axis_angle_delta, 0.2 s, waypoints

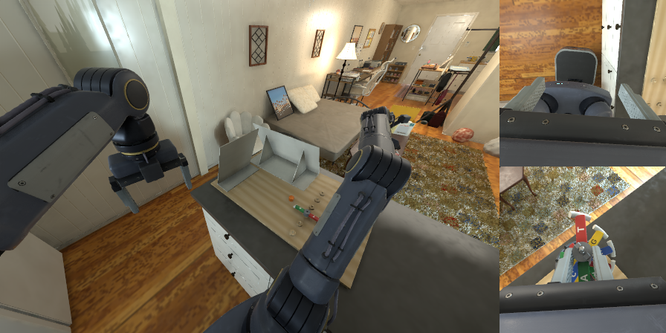R 157 -852 303, -27 -58 -77, -90 43 0, 27. L 374 -52 407, 0 0 -100, 0 -100 0, 110. Base. Camera 40 -54 700, 62 -47 -62, -60 -80 0

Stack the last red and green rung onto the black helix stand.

right position: 0.1 0.0 -1.3; rotation: 0.17 -0.67 0.72 0.1; gripper: 0.0
left position: 0.0 0.0 0.0
base: 0.0 0.0 0.0
